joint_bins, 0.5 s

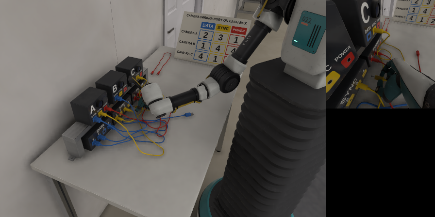R joints 24 5 61 -35 -91 153, 478 -417 19, 42 -32 -85, -77 -62 -15, 1, tips 17 35 106, 19 57 108, 6 45 62, -10 43 56, -22 42 50. Torso joints 452. Base. Camera 790 425 722, -37 -70 -62, -89 46 1

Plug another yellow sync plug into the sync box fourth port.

140 133 114 140 128 135 0 128 128 128 128 128 128 128 128 128 128 128 128 128 128 128 128 128 128 128
